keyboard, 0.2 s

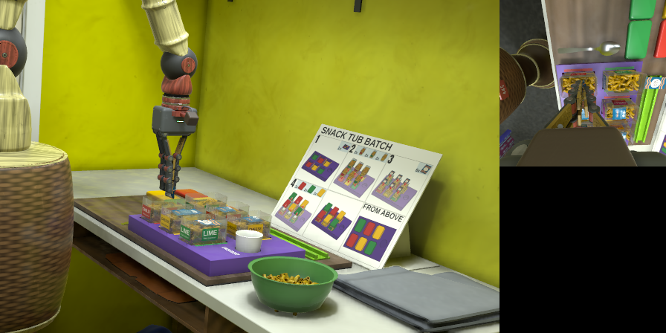R -147 405 1875, 0 100 0, 82 0 57, 1. Base. Camera 1314, 2 18 98, 100 -9 0

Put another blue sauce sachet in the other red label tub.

> a3 f5 s3 z40
